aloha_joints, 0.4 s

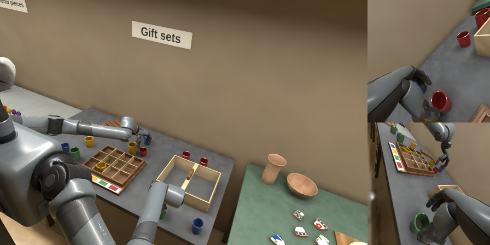R joints -47 64 21 133 80 -47 -28, 348 -384 898, -1 1 -100, 80 60 0, 60, tips 17 8 124, 27 85 125, 6 85 124, -13 40 67. L joints 61 16 -68 68 31 -59 57, 677 -76 900, 1 1 -100, -97 26 -1, 60, tips 17 -9 124, 27 -85 125, 6 -85 125, -13 -40 66. Torso joints 704. Base. Camera -206 -624 1737, 80 27 -53, 39 -91 12
[1.059, 0.271, -1.186, 1.180, 0.538, -1.030, 0.990, 0.62, 0.017, -0.009, 0.124, 0.027, -0.085, 0.125, 0.006, -0.085, 0.125, -0.013, -0.040, 0.066, -0.828, 1.118, 0.362, 2.313, 1.394, -0.823, -0.485, 0.63, 0.017, 0.008, 0.124, 0.027, 0.085, 0.125, 0.006, 0.085, 0.124, -0.013, 0.040, 0.067, 0.704, 0.000, 0.000, 0.000]

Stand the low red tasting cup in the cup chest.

[1.059, 0.270, -1.186, 1.178, 0.539, -1.028, 0.990, 0.62, 0.017, -0.008, 0.124, 0.027, -0.085, 0.125, 0.006, -0.085, 0.125, -0.013, -0.041, 0.066, -0.821, 1.114, 0.339, 2.300, 1.383, -0.814, -0.492, 0.63, 0.017, 0.009, 0.124, 0.027, 0.085, 0.125, 0.006, 0.085, 0.125, -0.013, 0.041, 0.066, 0.705, 0.000, 0.000, 0.000]
